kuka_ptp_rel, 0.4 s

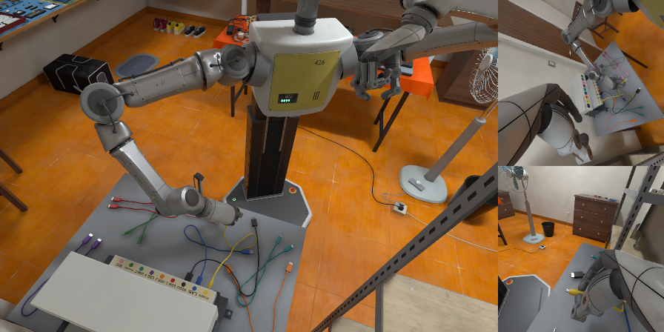R joints 49 85 -97 109 -37 32 111, 372 -293 66, -39 18 -90, 48 87 -4, 0, tips 18 40 122, 19 61 123, 7 47 73, -11 43 65. L joints 107 67 -50 135 108 -65 -4, 440 29 568, 51 0 -86, 13 99 8, 11, tips 16 -31 122, 18 -70 124, 7 -47 80, -11 -44 71. Torso joints 774. Base. Camera 879 -370 923, -63 17 -76, 21 98 4

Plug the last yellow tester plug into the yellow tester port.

R: PTP_REL {A1 11.40, A2 -2.79, A3 -3.61, A4 1.82, A5 -2.24, A6 1.30, A7 9.99}
R: SET_thumb({thumb_x 0.5, thumb_y 3.7, thumb_z -2.6})
R: SET_index({index_x 0.4, index_y -3.6, index_z -3.0})
R: SET_middle({middle_x 0.1, middle_y 0.6, middle_z -3.9})
R: SET_ring({ring_x 0.0, ring_y 1.2, ring_z -3.0})
L: PTP_REL {A1 -3.66, A2 -2.50, A3 5.20, A4 -0.17, A5 -1.29, A6 -4.07, A7 1.36}
L: GRIP(11.4)
SET_torso({t1 -1.0})
